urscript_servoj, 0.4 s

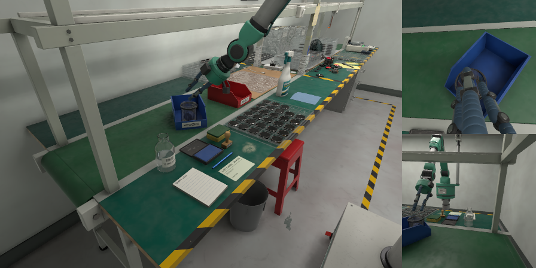R joints -14 39 29 78 -1 -12 -29, 981 236 160, 70 18 -70, 55 -76 36, 35. Torso joints 188. Camera 324 921 521, 56 -64 -52, -75 -66 -1
servoj([-0.2419, 0.6774, 0.5061, 1.3641, -0.0190, -0.2062, -0.5046])
rq_move(185)
set_torso([0.188])

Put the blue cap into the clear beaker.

servoj([-0.2425, 0.5407, 0.5466, 1.4965, -0.0014, -0.2603, -0.5247])
rq_move(86)
